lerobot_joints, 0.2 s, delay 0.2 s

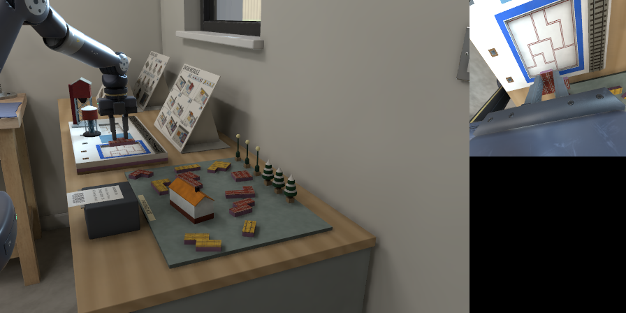R joints -45 50 63 -1 67 133, 457 391 98, 0 -1 -100, 100 4 0, 24. Torso joints 512. Base. Camera 317 -851 452, 37 87 -33, 92 -39 1
{"j1.pos": -44.7, "j2.pos": 50.2, "j3.pos": 63.1, "j4.pos": -0.5, "j5.pos": 67.2, "j6.pos": 132.8, "grip.pos": 22, "t1.pos": 511.7, "forward.pos": 0.0, "left.pos": 0.0, "turn_left.pos": 0.0}

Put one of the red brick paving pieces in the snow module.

{"j1.pos": -47.5, "j2.pos": 53.3, "j3.pos": 61.2, "j4.pos": 0.1, "j5.pos": 65.5, "j6.pos": 136.8, "grip.pos": 16, "t1.pos": 511.7, "forward.pos": 0.1, "left.pos": 0.1, "turn_left.pos": 0.0}
